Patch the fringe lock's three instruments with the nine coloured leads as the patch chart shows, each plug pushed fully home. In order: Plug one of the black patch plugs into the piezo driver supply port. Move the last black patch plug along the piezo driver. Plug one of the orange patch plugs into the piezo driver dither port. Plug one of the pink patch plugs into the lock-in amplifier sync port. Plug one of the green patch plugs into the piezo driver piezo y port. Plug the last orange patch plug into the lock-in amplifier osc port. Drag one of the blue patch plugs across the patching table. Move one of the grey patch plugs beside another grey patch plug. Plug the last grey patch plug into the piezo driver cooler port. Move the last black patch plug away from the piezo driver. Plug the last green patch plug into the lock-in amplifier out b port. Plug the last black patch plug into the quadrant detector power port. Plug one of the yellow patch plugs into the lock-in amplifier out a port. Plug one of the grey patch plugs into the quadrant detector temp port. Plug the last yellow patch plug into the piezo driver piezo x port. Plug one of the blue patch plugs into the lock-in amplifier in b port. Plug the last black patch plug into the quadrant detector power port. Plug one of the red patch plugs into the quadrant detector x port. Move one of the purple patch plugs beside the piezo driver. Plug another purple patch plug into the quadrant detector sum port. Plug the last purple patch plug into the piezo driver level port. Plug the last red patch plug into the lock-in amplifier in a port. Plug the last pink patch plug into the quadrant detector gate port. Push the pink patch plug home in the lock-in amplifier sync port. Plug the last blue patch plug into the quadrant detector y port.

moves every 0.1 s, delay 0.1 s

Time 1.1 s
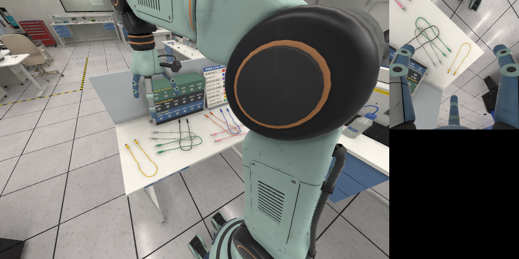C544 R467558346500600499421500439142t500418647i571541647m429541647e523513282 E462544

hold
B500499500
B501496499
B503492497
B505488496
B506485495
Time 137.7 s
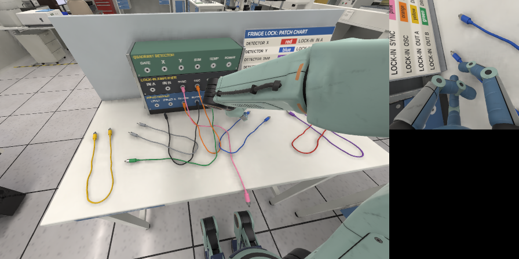C549 R553595360558565549451576458027t500529608i515508646m485509646e546511259 E491549

R520516513500500499500
R514517509
R506516505
R502510501
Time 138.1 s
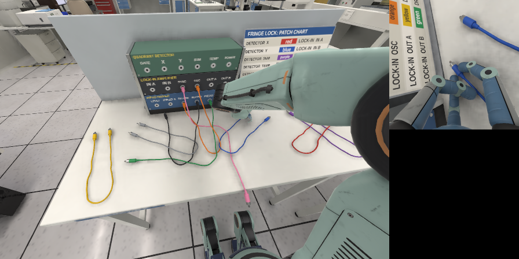C549 R559601364559564549451577458025t500529608i515506645m486506645e545513264 E491549

Ri500504502m499504502
R501505501i500510504m499510504
Ri500514504m500515504
Ri501518504m499518504
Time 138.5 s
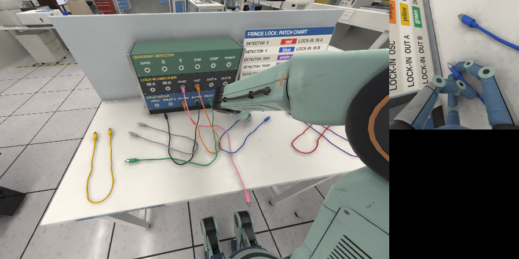C549 R559601364559564550451577458023t500529608i514504646m486504646e545513264 E491549

Ri504519504m496519504
Ri505520504m495520504
Ri481497491m519497491
Ri481496490m519496490
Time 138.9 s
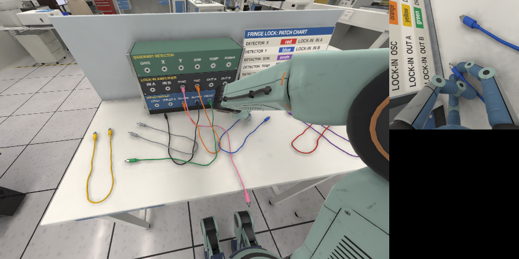C549 R560601364559564550451577459023t500529608i513506646m486506646e545513264 E491549

hold
Ri485501494m515501494
Ri485503494m515503494
Rm514503494
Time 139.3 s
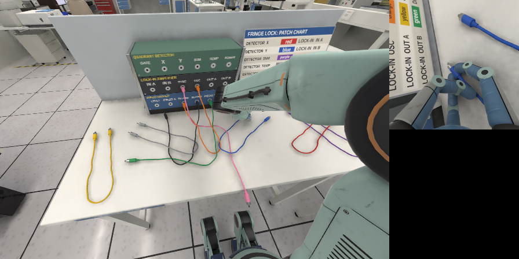C549 R560602364558564549451577458018t500528609i511503644m489503644e545513264 E491549

hold
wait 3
R500501500
R500498500
R500495500
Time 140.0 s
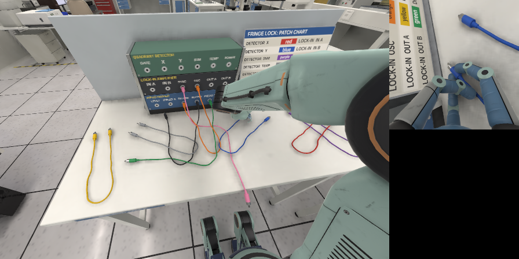C549 R560601364558564549451576458020t500529608i511504645m488505644e545513264 E491549

R500491500
R500487500
R499482500500499500500
R495466498499496500500
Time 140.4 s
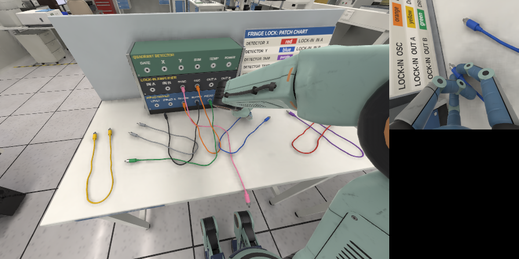C549 R559596364558564550451576458021t500529608i511506645m488507645e546512261 E491549

R490450496499492501500
R484442495499488501500
R481441495498485501500
R480443495498483501500
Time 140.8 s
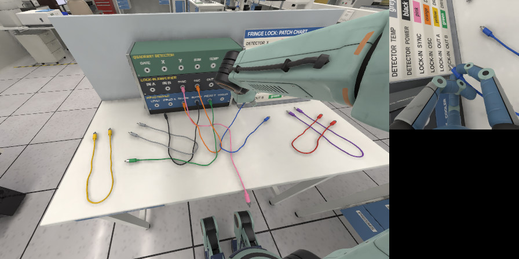C549 R553573363548566557458575449021t500529608i511506645m488507645e551508248 E491549

R479442494499482501500
R475446492499482501500
R469452492499481500500
R457466490500480500500
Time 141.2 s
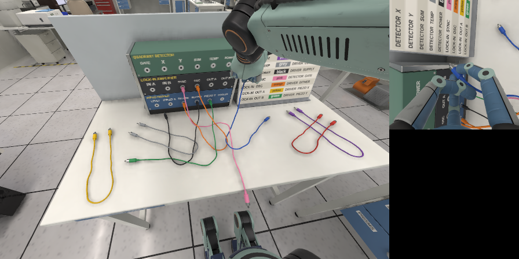C549 R541549360530568567473574438021t500529608i511506645m488507645e555507237 E491549

R448482487500481501500
R442493486501481501500
R442500487501482501500
R442504487501482501500
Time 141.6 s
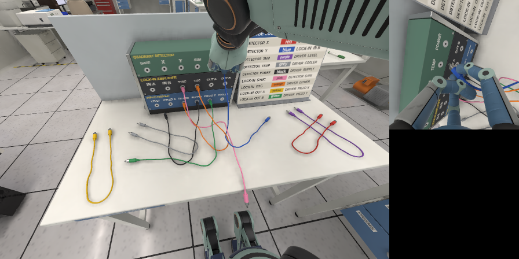C549 R517544354511567573491574434021t500529608i511506645m488507645e560507237 E491549

R441507487501482501500
R444512493502483500500
R449516501502485500500
R467516512501490501500
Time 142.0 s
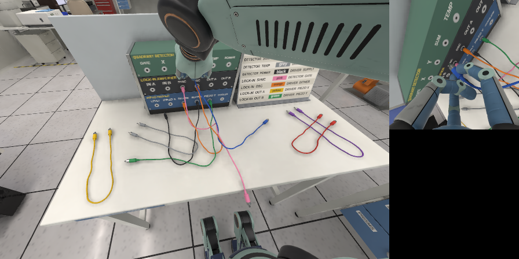C549 R493548351493565576507576435021t500529608i511507645m488507645e559507242 E491549

R483514519501495501500
R495509514
R499503505
hold
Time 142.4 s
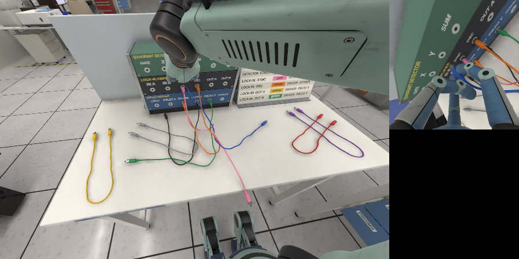C549 R488552356489565576510576436021t500529608i511507645m488507645e555508246 E491549

hold
hold
hold
hold
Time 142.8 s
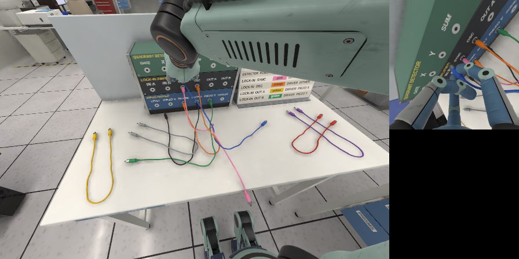C549 R488552356489564576510577436021t500529608i511507645m488507645e555508246 E491549

hold
hold
hold
hold
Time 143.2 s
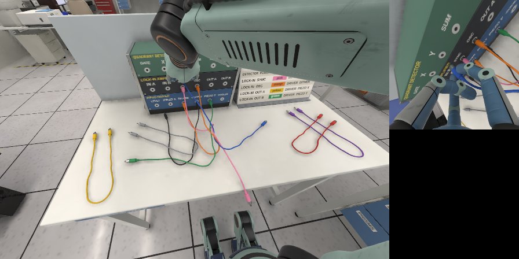C549 R488552356489564576510577436021t500529608i511507645m488507645e555508246 E491549

R499499506499502500500
R499498511499505501500
R499498513
R499498511500503500500
